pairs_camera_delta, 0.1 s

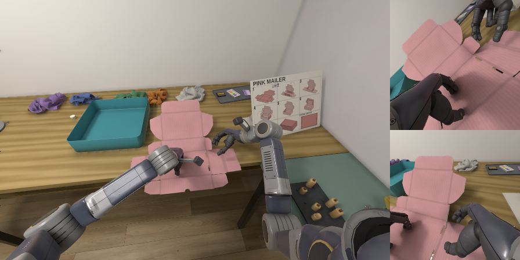R 101 77 710, -60 70 39, -13 -56 82, 55, tips 15 11 124, 24 81 126, 7 81 125, -10 40 67, -21 39 60. L -70 159 682, 0 73 69, -4 69 -73, 44, tips 15 -18 125, 24 -79 126, 6 -76 126, -10 -40 66, -21 -39 59. Base. Head -10 43. Camera 602, 0 -73 -69

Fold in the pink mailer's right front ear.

R: position x=+11 y=+4 z=-5 rotation rx=+4.9 ry=-3.3 rz=-2.4 grip=+1 thumb thumb_x=+0 thumb_y=+0 thumb_z=+0 index index_x=+0 index_y=+0 index_z=+0 middle middle_x=+0 middle_y=+0 middle_z=+1 ring ring_x=+0 ring_y=+0 ring_z=+0 little little_x=+0 little_y=+0 little_z=+0 | L: position x=-2 y=+15 z=+7 rotation rx=-1.9 ry=-0.3 rz=+0.0 grip=+1 thumb thumb_x=-2 thumb_y=+2 thumb_z=+0 index index_x=+1 index_y=-2 index_z=+0 middle middle_x=-1 middle_y=+4 middle_z=+1 ring ring_x=+0 ring_y=+0 ring_z=+0 little little_x=+0 little_y=+0 little_z=+0 | base forward=+0 left=+0 turn_left=+0.0 | head pan=-0.1 tilt=+0.0
